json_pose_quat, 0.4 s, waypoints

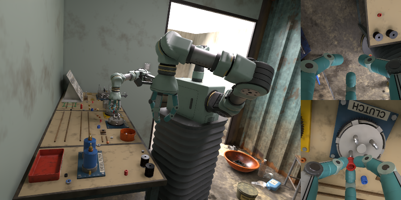R 263 -515 107, 0 0 -100, 57 82 0, 11, tips 0 -13 146, 13 6 146, -11 6 146. L 494 216 344, 0 0 -100, 0 -100 0, 30, tips 0 23 146, 20 -12 146, -20 -12 146. Base. Camera 919 647 550, -63 -74 -24, -77 62 13
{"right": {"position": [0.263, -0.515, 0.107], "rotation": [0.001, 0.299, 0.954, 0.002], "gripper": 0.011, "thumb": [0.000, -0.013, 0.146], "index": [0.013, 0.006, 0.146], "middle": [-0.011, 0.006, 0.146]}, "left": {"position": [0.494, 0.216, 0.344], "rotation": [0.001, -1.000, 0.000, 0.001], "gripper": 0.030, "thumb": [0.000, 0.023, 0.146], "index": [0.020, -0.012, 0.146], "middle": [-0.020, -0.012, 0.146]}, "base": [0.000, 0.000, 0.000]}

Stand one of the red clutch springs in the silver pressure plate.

{"right": {"position": [0.264, -0.514, 0.095], "rotation": [0.002, 0.297, 0.955, 0.002], "gripper": 0.000, "thumb": [0.000, -0.005, 0.142], "index": [0.002, 0.000, 0.140], "middle": [-0.002, -0.001, 0.141]}, "left": {"gripper": 0.031, "index": [0.020, -0.012, 0.147], "middle": [-0.020, -0.012, 0.147]}}
